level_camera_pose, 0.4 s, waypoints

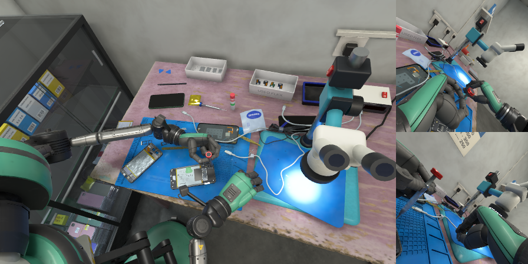R 60 645 214, 49 79 37, 56 -61 56, 0, tips 14 39 124, 21 48 125, 4 50 125, -12 51 122, -28 53 109. L -49 611 264, 42 16 -89, -90 -1 -43, 0, tips 19 -37 105, 19 -54 107, 6 -46 62, -10 -43 56, -22 -42 51. Camera 694, -13 84 52, 99 15 0
R515661304549579537556439556000t500500500i500500500m500500500r500500500l500500500 L488653316542516411410499457000t500500500i500500500m500500500r500500500l500500500

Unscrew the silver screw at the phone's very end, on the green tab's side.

Rt501503499i500501500l500501500 L488654316561514422421499438001t501484491i503515490
